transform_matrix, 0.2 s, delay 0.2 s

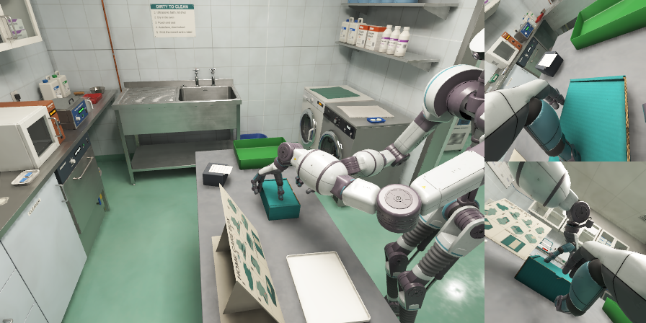R 615 -57 81, 67 21 -71, 68 21 71, 52, tips 21 22 153, 30 94 154, 6 95 154. L 786 9 80, -4 20 -98, -83 54 15, 106, tips 20 5 153, 30 -121 155, 6 -121 154. Base. Camera 823 1062 843, 7 -87 -50, -100 -9 1
right matrix: -0.297 0.676 0.675 0.615 0.955 0.206 0.214 -0.057 0.006 0.708 -0.706 0.081; gripper: 0.052; thumb: 0.021 0.022 0.153; index: 0.030 0.094 0.154; middle: 0.006 0.095 0.154
left matrix: -0.560 -0.827 -0.040 0.786 -0.815 0.543 0.202 0.009 -0.145 0.146 -0.979 0.080; gripper: 0.106; thumb: 0.020 0.005 0.153; index: 0.030 -0.121 0.155; middle: 0.006 -0.121 0.154
base: 0.000 0.000 0.000

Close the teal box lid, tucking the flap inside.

right matrix: -0.322 0.681 0.658 0.616 0.945 0.275 0.178 -0.097 -0.060 0.679 -0.732 0.097; gripper: 0.050; thumb: 0.021 0.025 0.153; index: 0.030 0.092 0.154; middle: 0.006 0.094 0.154
left matrix: -0.557 -0.830 -0.025 0.785 -0.817 0.543 0.191 0.009 -0.145 0.127 -0.981 0.087; gripper: 0.094; thumb: 0.022 -0.005 0.154; index: 0.030 -0.116 0.155; middle: 0.006 -0.116 0.154
